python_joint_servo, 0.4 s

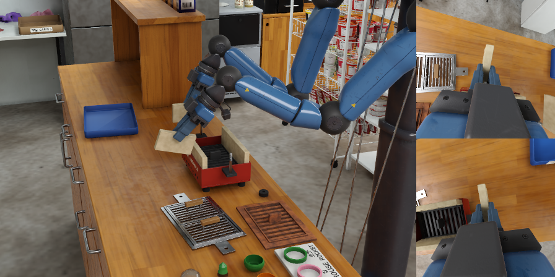R joints 24 8 123 8 -103 -12, 507 -371 176, 48 -7 -87, -14 -99 0, 15. L joints -35 30 84 -11 -75 27, 646 -131 184, 63 -21 -75, -18 -98 13, 15. Torso joints 831. Base. Camera 1221 1280 839, -39 -83 -40, -90 43 0
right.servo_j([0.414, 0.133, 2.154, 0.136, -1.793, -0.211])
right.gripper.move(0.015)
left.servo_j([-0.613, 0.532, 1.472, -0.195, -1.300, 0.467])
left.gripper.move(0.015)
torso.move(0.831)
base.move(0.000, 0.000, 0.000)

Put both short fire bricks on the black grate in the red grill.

right.servo_j([0.240, 0.124, 2.346, 0.052, -1.929, -0.068])
right.gripper.move(0.000)
left.servo_j([-0.638, 0.493, 1.730, -0.183, -1.758, 0.430])
left.gripper.move(0.000)
